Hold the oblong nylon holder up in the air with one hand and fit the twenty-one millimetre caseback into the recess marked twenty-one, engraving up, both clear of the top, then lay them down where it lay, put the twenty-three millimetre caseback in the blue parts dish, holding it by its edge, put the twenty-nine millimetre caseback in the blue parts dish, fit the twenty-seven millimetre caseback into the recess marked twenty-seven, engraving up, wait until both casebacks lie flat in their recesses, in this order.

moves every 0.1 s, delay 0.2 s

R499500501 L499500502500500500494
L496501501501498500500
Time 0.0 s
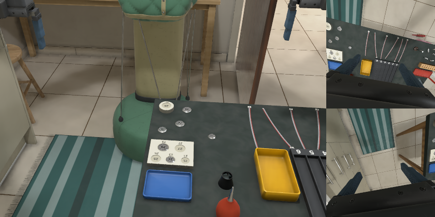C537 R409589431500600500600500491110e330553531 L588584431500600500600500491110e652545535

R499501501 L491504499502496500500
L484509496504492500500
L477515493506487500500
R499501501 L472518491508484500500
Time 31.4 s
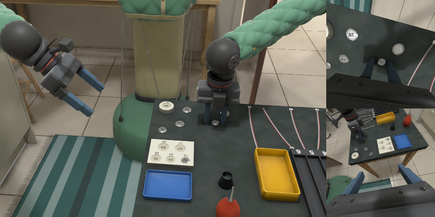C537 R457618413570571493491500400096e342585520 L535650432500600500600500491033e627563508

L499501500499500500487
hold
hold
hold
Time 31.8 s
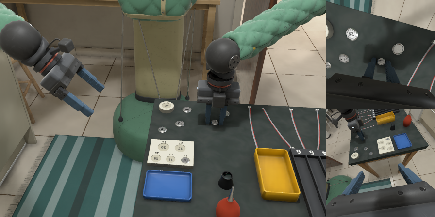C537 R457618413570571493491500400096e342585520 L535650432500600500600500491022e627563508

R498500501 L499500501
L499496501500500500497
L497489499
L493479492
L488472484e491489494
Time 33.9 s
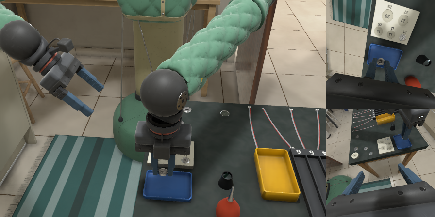C537 R456618414570571493491500400096e342586520 L496640372500600501600500491022e556569480

hold
R499501501
hold
L499499502
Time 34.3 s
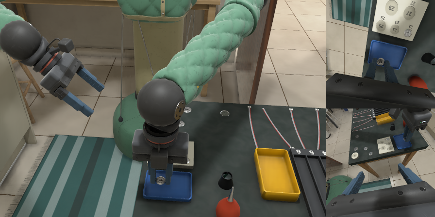C537 R457618413570571493491500400096e342586520 L496642370500600500600500491022e554570480

L498499502
hold
hold
L499500502
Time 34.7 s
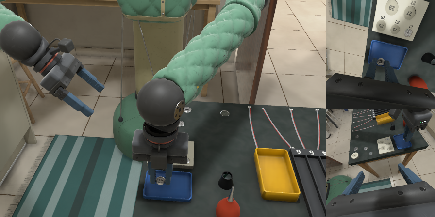C537 R457618414570571493491500400096e342586520 L496642370500600500600500491022e554570480

hold
hold
hold
hold
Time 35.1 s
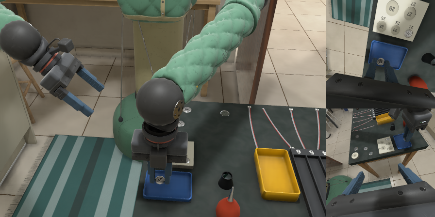C537 R457618413570571493491500400096e342586520 L496642370500600500600500491022e554570480

L499505499
L498510498
L498514498
L499514499
L500511500
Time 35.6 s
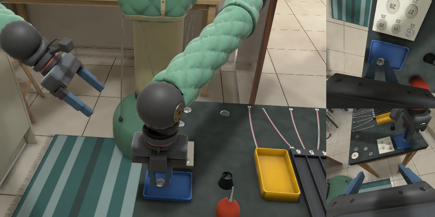C537 R457618413570571493491500400096e342586520 L496645369500600500600500491022e552573480

L500507501
L500503501
L499503501500500500506
hold
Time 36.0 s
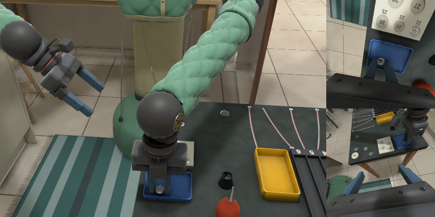C537 R457618413570571493491500400096e342586520 L496649369500600500600500491022e551575480

hold
hold
hold
hold
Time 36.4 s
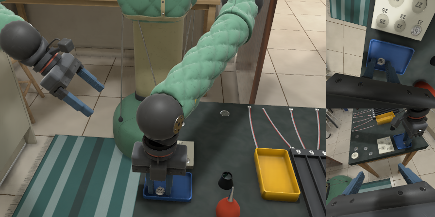C537 R457618413570571493491500400096e342586520 L496649369500600500600500491028e551575480

hold
hold
L500500501
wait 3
L499492502
L501484505500500499511
L509475515
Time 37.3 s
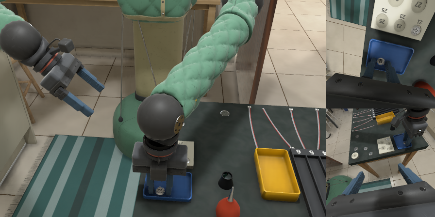C537 R457618413570571493491500400096e342586520 L496649369500600500600500491028e551575480

L518473527500500500500e557479505
Re509499493 L525477537e570479510
L527487543e569485514
L529496546
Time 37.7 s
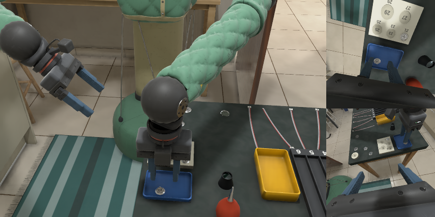C537 R457617414570571493491500400096e342585520 L502638378500600499600500491039e570566482

L529499546
L529500546
R499500501 L528500546e556496523
L528500546
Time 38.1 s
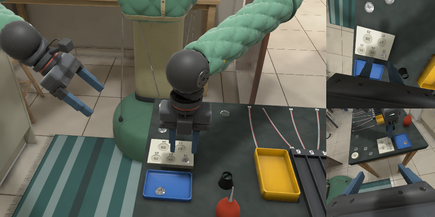C537 R457618413570571493491500400096e342586520 L513637395500600499600500491039e595562490

L528499546
L530500547
L529501546e549499530
L529501546
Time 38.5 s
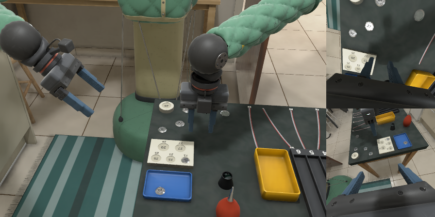C537 R457617414570571493491500400096e342586520 L527637416500600499600500491039e615560500

L528501545
L528505543
L525508539
L518511528e529506525
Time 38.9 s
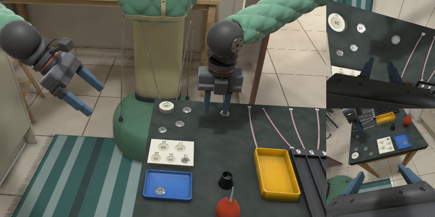C537 R457618414570571493491500400096e342586520 L537637432500600499600500491039e632559512

L510513516e518505516
L503510507
L500506504
hold
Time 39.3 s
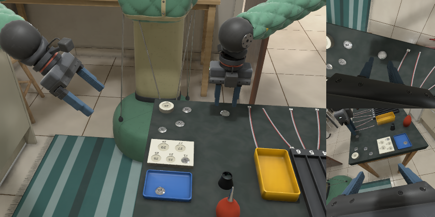C537 R457618414570571493491500400096e342586520 L544642442500600500600500491039e638561517

hold
L499500501
L499500501
hold
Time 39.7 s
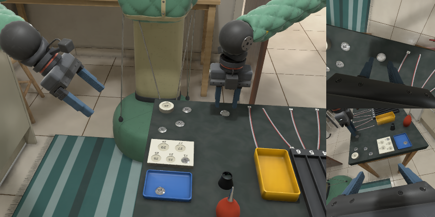C537 R457618413570571494491500400096e342586520 L544643442500600500600500492039e638561517

hold
L499507502
L499513503
L499516503
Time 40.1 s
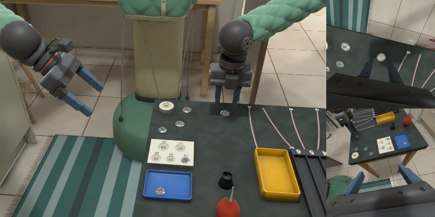C537 R456618414570571493491500400096e342586520 L544643442500600500600500491039e638561517

L499515501
L499511501
L499506501
L499503501
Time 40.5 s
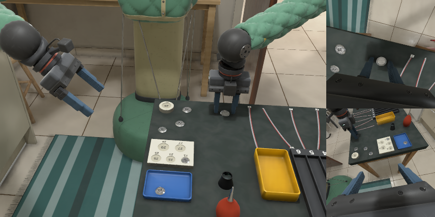C537 R457618413570571493491500400096e342586520 L544650443500600500600500491039e638564517

L499502501
hold
hold
hold
hold
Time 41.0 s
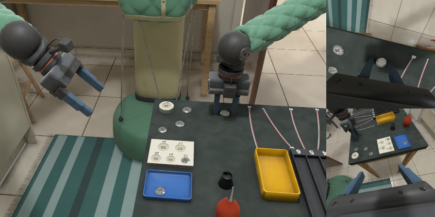C537 R456618414570571493491500400096e342586520 L544650443500600500600500491039e638564517

L500501501500500500487
hold
hold
L499501501
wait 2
L499500501
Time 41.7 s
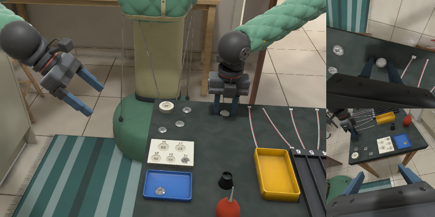C537 R457618413570571493491500400096e342586520 L544650443500600500600500491028e638565517

L499495500
L497488497500500500497
L492477490e497491498
L486471481
L480473470
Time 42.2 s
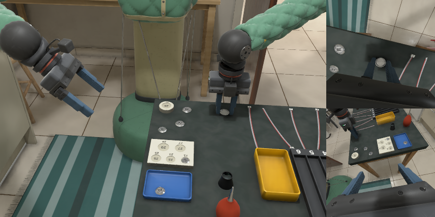C537 R457618413570571493491500400096e342586520 L544647442500600500600500491028e637562516

L475482461
L472491456e469501476
L472498454e465501475
L472500453
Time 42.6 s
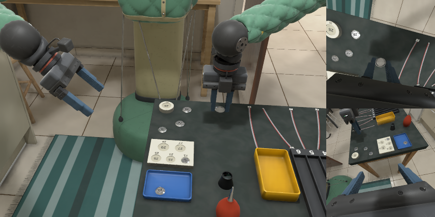C537 R456618414570571493491500400096e342586520 L535638428500600501600500491028e624559506

L471501453
L472501454
L471500454e457508479
L471499454e454508480
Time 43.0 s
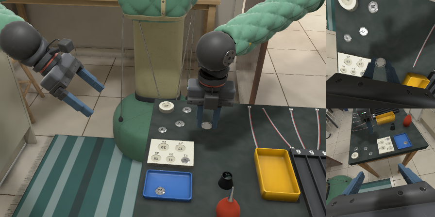C537 R457618413570571494491500400096e342586520 L522638405500600501600500491028e605561494

L470499453e448509480
R499500502 L472502456
L474505459
L482509471
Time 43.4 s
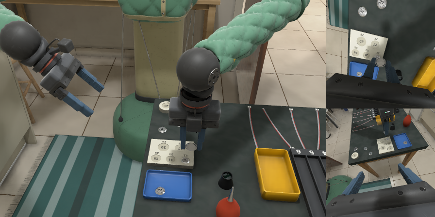C537 R456618413570571493491500400096e341586521 L510637386500600501600501491028e582563485

L490512482
L497510491
L498505496
hold
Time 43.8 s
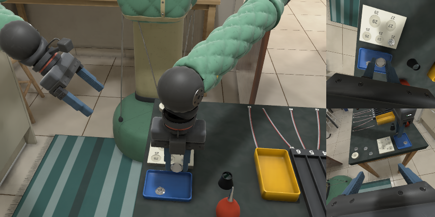C537 R457618414570571493491500400096e342586520 L505641377500600501600500491028e569568482

hold
L499500501
hold
L499501502
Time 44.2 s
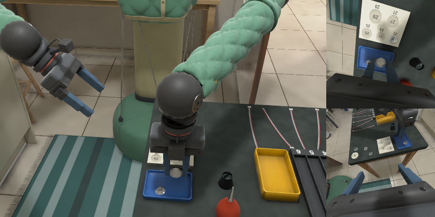C537 R457618413570571493491500400096e342586520 L505642376500600500600500491028e569568482

L499505502
L499511501e501508501
L499515500e499509501
L499515500
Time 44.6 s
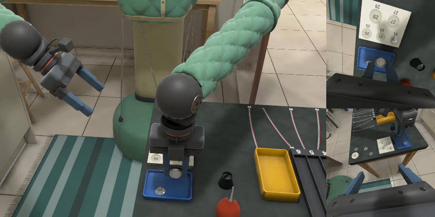C537 R457618414570571493491500400096e342586520 L505644376500600500600500491028e569569482

L500512501
L500508502
L499503501
L499501501499500500506
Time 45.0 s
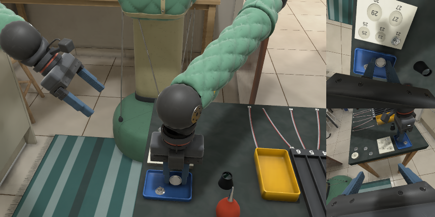C537 R457618413570571494491500400096e342585520 L505649376500600500600500492028e568572482

hold
hold
hold
hold
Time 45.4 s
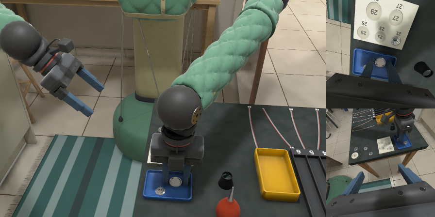C537 R457618414570571493491500400096e342585521 L505649376500600500600500491034e568572482

hold
L499492502
L499483505500500500503
L501474517
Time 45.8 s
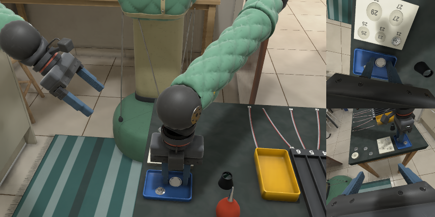C537 R457618413570571493491500400096e342585520 L505647376500600499600500491034e568571482

L503471531
L504476544
L504489552e550492514
L504498556e548495515
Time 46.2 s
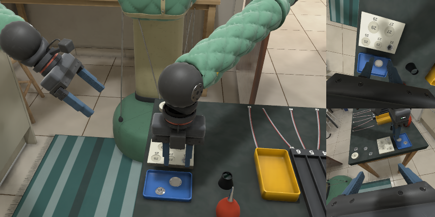C537 R457618413570571493491500400096e342584521 L506638387500600499600500492037e582565485

L503499556e546495517
L504500556
L504500556501500500500
L505504555
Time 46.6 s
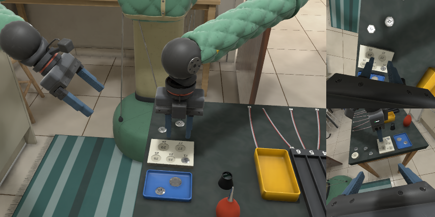C537 R457617414570571493491500400096e342586520 L508637412500600499600500491037e599561491

L504507550e534502517
L502511534
L500514520
L499513509
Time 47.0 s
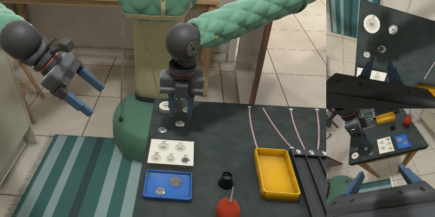C537 R457617414570571493491500400096e342585520 L510640429500600499600500491037e610561496

L499507504
hold
hold
L499500501
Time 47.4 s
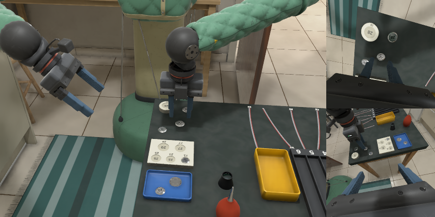C537 R457618413570571494491500400096e342586520 L510643430500600500600500491037e611563497

hold
hold
hold
L499506502
L498513502
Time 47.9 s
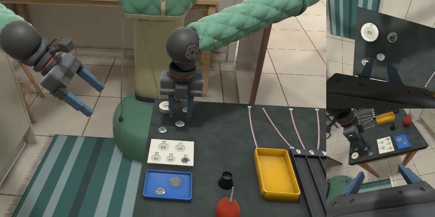C537 R457618414570571493491500400096e342586520 L510643430500600500600500491037e611563497

L498517502
L498515501
L499511501
L500506501
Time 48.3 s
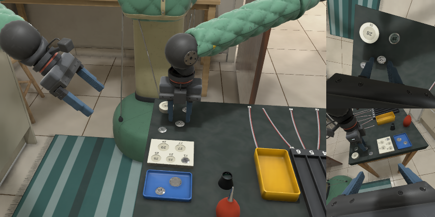C537 R457618413570571493491500400096e342586520 L509648431500600500600500491037e610566496

L500503501
L499502501
hold
hold
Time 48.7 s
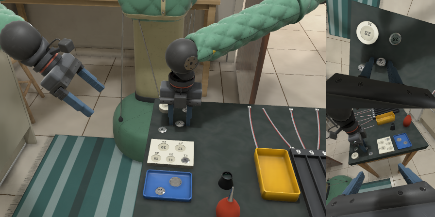C537 R457618413570571493491500400096e342586520 L510650431500600500600500491037e610567496

L499501501
hold
L499501501500500500487
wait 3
L499500501
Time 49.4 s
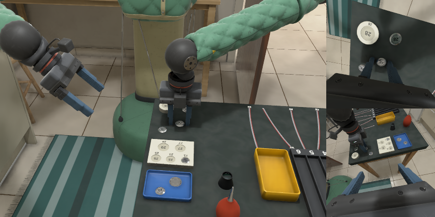C537 R457618414570571493491500400096e342586520 L509650431500600500600500491026e610567496

Re508497493 L499496500500500500497e506497503
L499489497
L499481488
L499478479
L498483469
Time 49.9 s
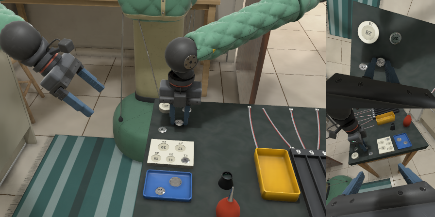C537 R457618413570571494491500400096e342585520 L510647430500600500600500491026e609564496

L498492462e486500493
L498499460
L499501463
L499501472
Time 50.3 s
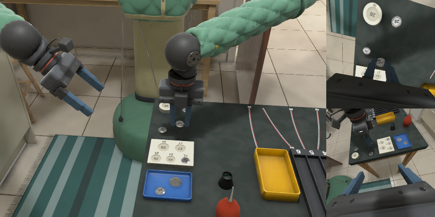C537 R456618414570571493491500400096e342585520 L509642416500600500600500491026e602563492

L499501483
L499500489
L499500491
L498500494
